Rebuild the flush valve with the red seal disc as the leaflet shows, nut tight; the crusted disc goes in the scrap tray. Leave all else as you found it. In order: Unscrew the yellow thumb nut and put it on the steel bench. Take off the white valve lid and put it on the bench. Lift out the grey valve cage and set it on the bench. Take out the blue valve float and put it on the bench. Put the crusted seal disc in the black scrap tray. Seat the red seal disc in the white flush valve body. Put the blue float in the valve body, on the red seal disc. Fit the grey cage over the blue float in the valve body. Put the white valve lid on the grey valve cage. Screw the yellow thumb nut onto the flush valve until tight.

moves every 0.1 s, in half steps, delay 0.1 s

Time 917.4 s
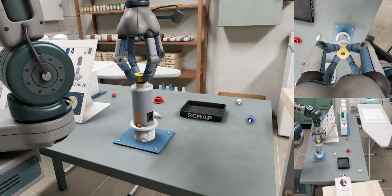C520 R495530398500600500416500446032t500475657i526500657m500527657r474500657e441452352

hold
hold
R500494500500502500500t500507497i489500495m500488495r511500495
R500496500500504500500t500499500i499500500m500499500r499500500
Rt500498500i502500500m500502500r498500500
R500498500500510500500t500496500i504500500m500504500r496500500
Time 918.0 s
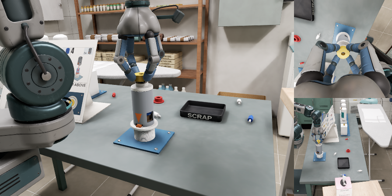C520 R495530398500600500416500446034t500474657i527500657m500528658r473500657e441452352

R498500499500548500500t500491500i508500500m500508500r492500500
R498500499500590500500m500508499
R500500500500612500500t500495500i505500500m500504500r496500500
R500502500500618500500
R500502500500618500500
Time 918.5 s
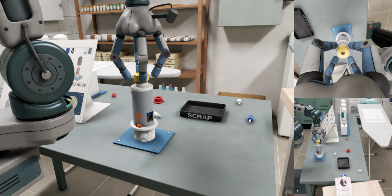C520 R495530398500600500400500497052t500465657i535500658m500536658r465500658e439452354

R500500500500618500500
R500500500500618500500
R500500500500618500500
R499500502500618500500
R499500502500618500500
